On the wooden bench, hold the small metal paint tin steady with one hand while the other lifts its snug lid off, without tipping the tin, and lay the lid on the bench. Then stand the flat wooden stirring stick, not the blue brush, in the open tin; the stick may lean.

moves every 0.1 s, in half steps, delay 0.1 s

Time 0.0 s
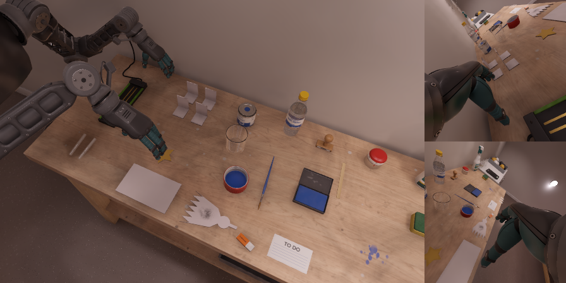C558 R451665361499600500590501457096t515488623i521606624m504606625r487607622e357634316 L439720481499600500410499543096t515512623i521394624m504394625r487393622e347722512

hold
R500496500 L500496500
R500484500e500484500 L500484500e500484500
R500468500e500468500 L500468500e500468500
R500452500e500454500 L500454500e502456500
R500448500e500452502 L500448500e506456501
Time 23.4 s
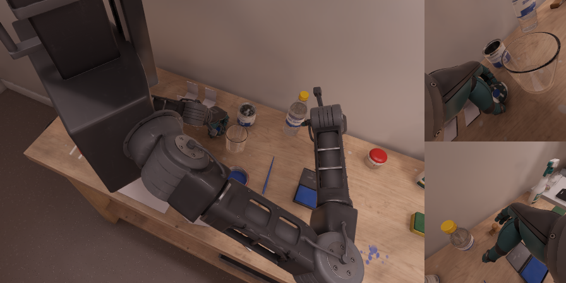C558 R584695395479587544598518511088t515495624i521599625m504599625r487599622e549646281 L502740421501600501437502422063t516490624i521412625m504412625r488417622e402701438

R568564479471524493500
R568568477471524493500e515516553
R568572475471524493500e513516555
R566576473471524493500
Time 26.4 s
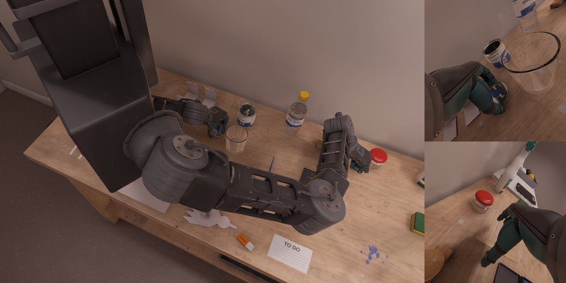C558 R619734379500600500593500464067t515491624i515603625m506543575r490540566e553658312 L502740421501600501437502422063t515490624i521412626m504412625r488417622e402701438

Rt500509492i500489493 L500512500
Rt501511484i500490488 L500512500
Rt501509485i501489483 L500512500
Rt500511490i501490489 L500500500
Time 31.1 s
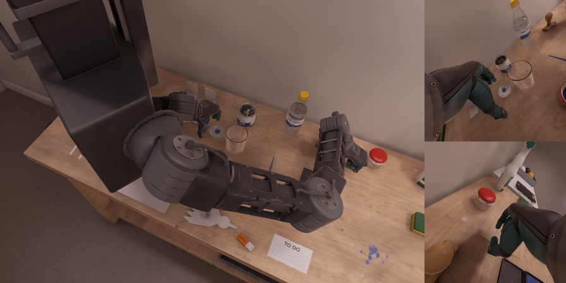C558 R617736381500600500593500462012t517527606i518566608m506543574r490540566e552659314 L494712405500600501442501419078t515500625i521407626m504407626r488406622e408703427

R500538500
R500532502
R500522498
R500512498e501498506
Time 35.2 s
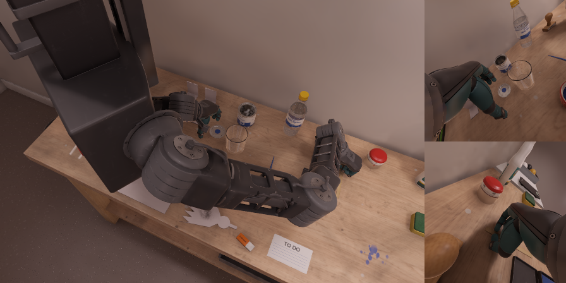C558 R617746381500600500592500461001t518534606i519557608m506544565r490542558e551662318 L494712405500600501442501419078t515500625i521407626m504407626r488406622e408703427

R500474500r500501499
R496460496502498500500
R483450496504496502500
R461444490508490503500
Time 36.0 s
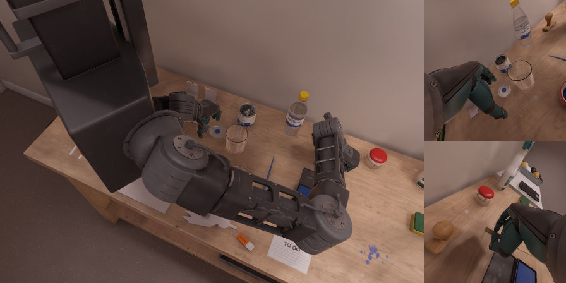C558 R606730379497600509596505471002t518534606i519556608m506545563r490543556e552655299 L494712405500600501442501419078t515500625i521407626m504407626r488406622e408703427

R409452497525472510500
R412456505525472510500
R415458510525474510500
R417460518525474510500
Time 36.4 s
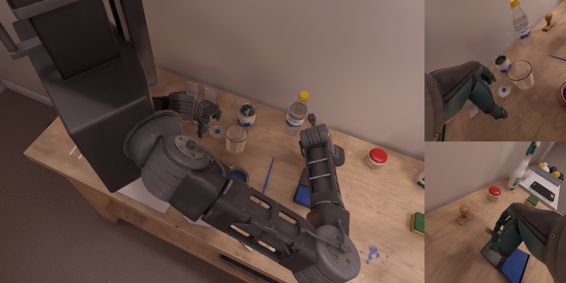C558 R587720378489596524599514492001t518534606i519556608m506545563r490543556e548648281 L494712405500600501442501419078t515500625i521407626m504407626r488406622e408703427

R422462524525474510500
R425464530527474509500
R427466535527474509500
R430468541527474509500
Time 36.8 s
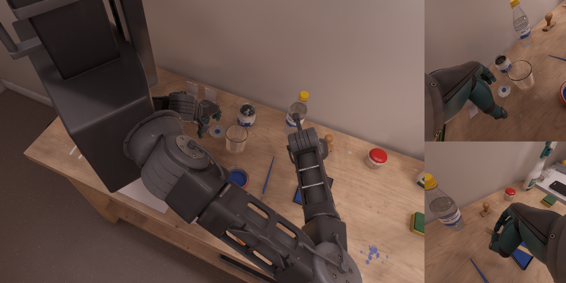C558 R571712383478590538597519513001t518534606i519556608m506545563r490543556e545644273 L494712405500600501442501419078t515500625i521407626m504407626r488406622e408703427

R432470547527476507500
R435474551527476507500
R437476554527476509500
R440478560527478509500
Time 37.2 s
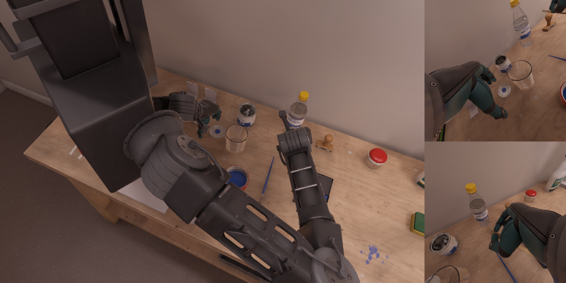C558 R556705393466580549592519533001t518534606i519556608m506545563r490543556e544644272 L494712405500600501442501419078t515500625i521407626m504407626r488406622e408703427

R440478566529478509500
R441480570529478509500
R445482574529478509500
R448484580529480509500e515534551
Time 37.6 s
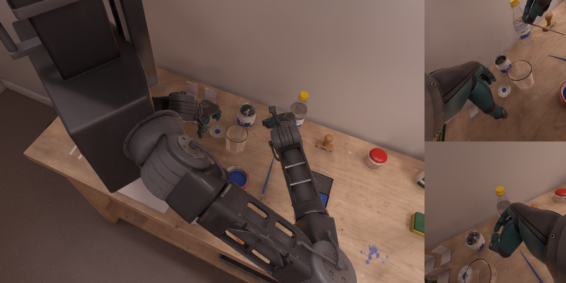C558 R543700406452567557584517551001t518534606i519556608m506545563r490543556e545649276 L494712405500600501442501419078t515500625i521407626m504407626r488406622e408703427

R448486584529480509500
R450488587529480509500
R451490589529480509500
R455490589529482509500
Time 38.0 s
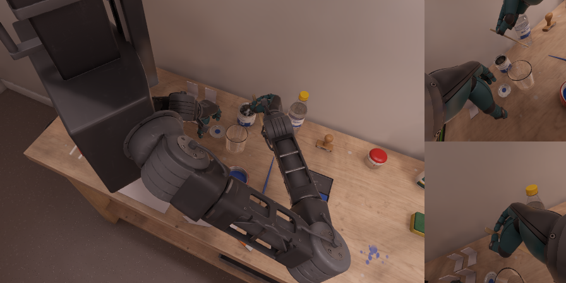C558 R532697423440552561575510566001t518534606i519556608m506545563r490543556e548656288 L494712405500600501442501419078t515500625i521407626m504407626r488406622e408704427

R458490585527484507500
R468494567521488506500
R478496546513492505500
R492498521506498503500
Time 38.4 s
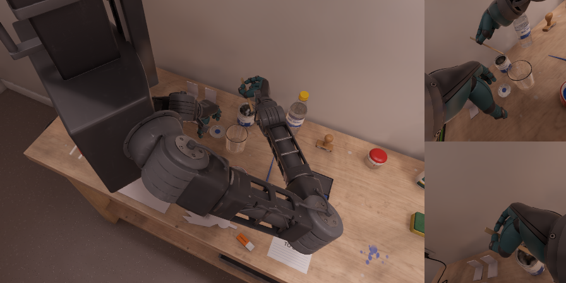C558 R523694440430537561566501575001t518534606i519556608m506545563r490543556e551661304 L494712405500600501442501419078t515500625i521407626m504407626r488406622e408704427

R497500506
hold
hold
R499504506
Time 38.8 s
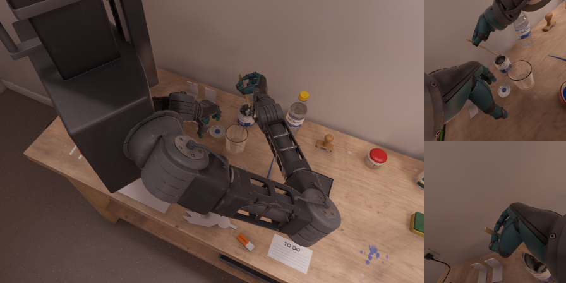C558 R522694443429534561565500576001t518534606i519556608m506545563r490543556e551662307 L494712405500600501442501419078t515500625i521407626m504407626r488406622e408704427

R493512513
R490522519
R490528519
R497538510
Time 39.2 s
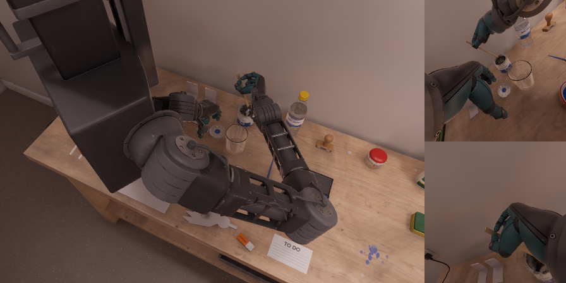C558 R521696445429534561565500576001t518534606i519556608m506545563r490543556e549664309 L494712405500600501442501419078t515500625i521407626m504407626r488406622e408704427

R504546500
R509550493
R509552491
R509550491
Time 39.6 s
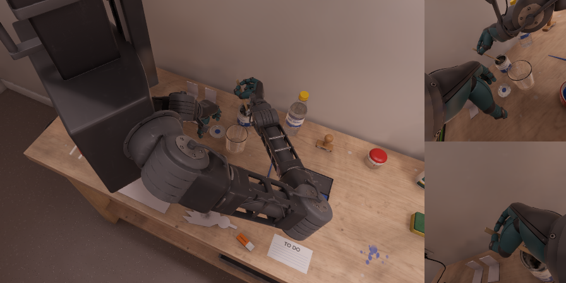C558 R521705446429534562565500576001t518534606i519556608m506545563r490543556e549666312 L494712405500600501442501419078t515500625i521407626m504407626r488406622e408704427

R507544493
R507534493
R506526495t501504499i500494497m500500499r500500499
R506520495
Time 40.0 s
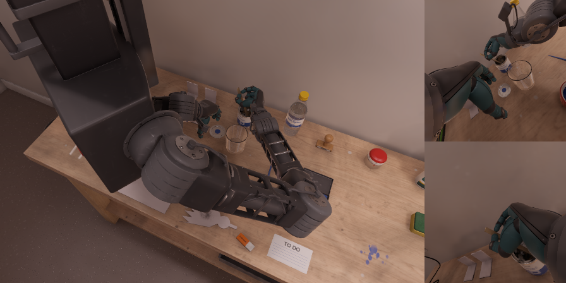C558 R522714445429534562565500576001t518534606i519556608m506545563r490543556e549666314 L494712405500600501442501419078t515500625i521407626m504407626r488406622e408704427

R502512498
R502506500
hold
Rt501506497i501496498
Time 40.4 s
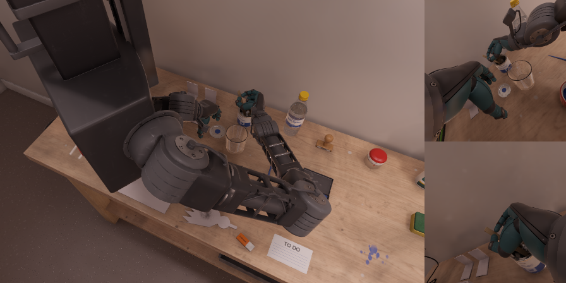C558 R523716444429534562566500576002t518533608i519555608m506545562r490543556e549666314 L494712405500600501442501419078t515500625i521407626m504407626r488406622e408704427

hold
Rt500505497i500497498
Rt500501499i500499499
Rt500499500i500501500
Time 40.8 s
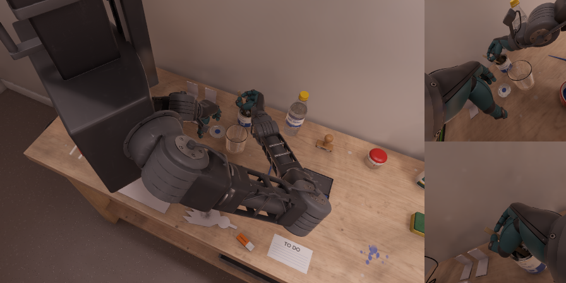C558 R523717444429534562566500576002t519533608i519555608m506545562r490543556e549666314 L494712405500600501442501419078t515500625i521407626m504407626r488406622e408704427

Rt500496501i500503500
Rt500494501i499505500
Rt499490498i498516500m500499505r500498504
Rt498492498m500499506r500499505
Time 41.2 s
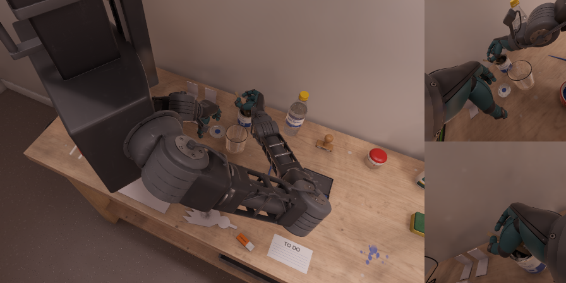C558 R523717444429534562566500576012t518526608i518563608m506544564r490542556e549666314 L494712405500600501442501419078t515500625i521407626m504407626r488406622e408704427

Rm500500507r500499505
Rm500500506r500499506
Rm500500505r500499505
Rr500499504
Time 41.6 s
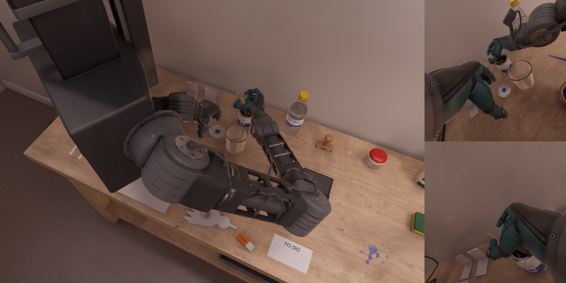C558 R523717444429534562566500576021t517521606i517572607m506544572r490541563e549666314 L494712405500600501442501419078t515500625i521407626m504407626r488406622e408704427

Rm500500502
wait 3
R506498495
R511496489
R524488480
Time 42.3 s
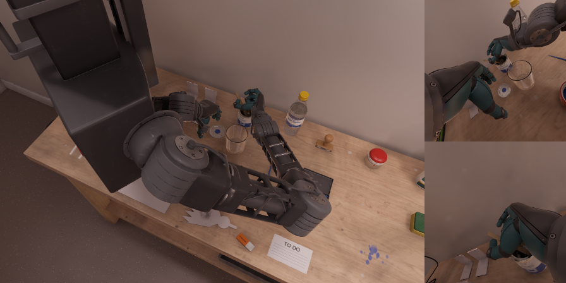C558 R523717444429534562566500576021t517521606i517572607m506544574r490540566e549666314 L494712405500600501442501419078t515500625i521407626m504407626r488406622e408704427

R533480471
R545464463
R548452459500498500500
R550444459
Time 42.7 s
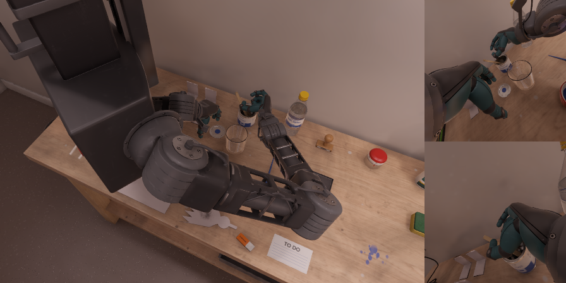C558 R530713439429534562566500575021t517521606i517572607m506544574r490540566e553659310 L494712405500600501442501419078t515500625i521407626m504407626r488406622e408704427

R546444461
R535458468
R522472480
R511486491
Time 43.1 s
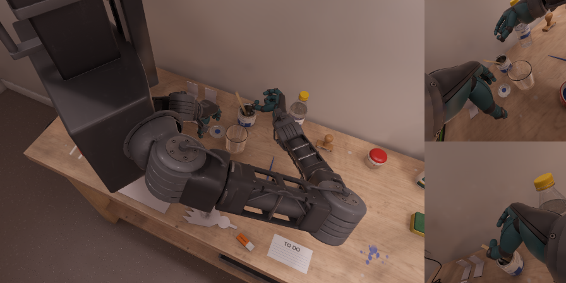C558 R539702431429534562565500576021t517521606i517572607m506544574r490540566e557645304 L494712405501600501442501419078t515500625i521407626m504407626r488406622e408704427

hold
hold
hold
hold
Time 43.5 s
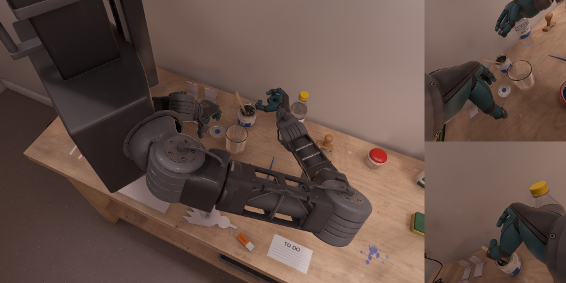C558 R540700430429534561565500576021t517521606i517572607m506544574r490540566e558642303 L494712405500600501442501419078t515500625i521407626m504407626r488406622e408704427

hold
hold
hold
hold
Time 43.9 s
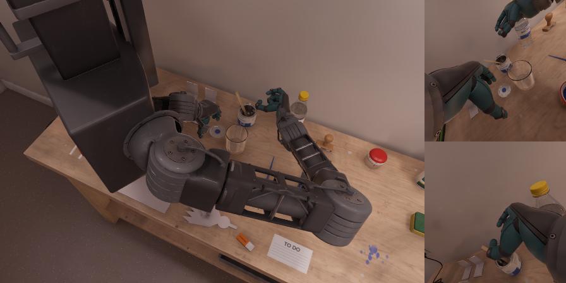C558 R540700430429534561565500576021t517521606i517572607m506544574r490540566e558642303 L494712405500600501442501419078t515500625i521407626m504407626r488406622e408704427

hold
hold
hold
hold
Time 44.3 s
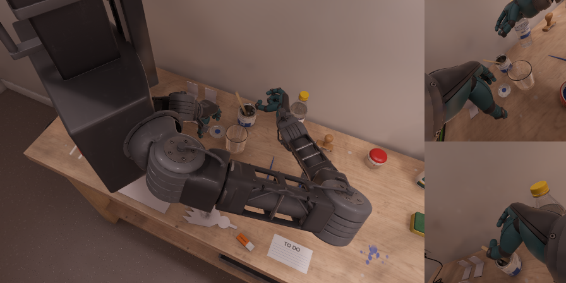C558 R540700430429534561565500576021t517521606i517572607m506544574r490540566e558642303 L494712405500600501442501419078t515500625i521407626m504407626r488406622e408704427

done
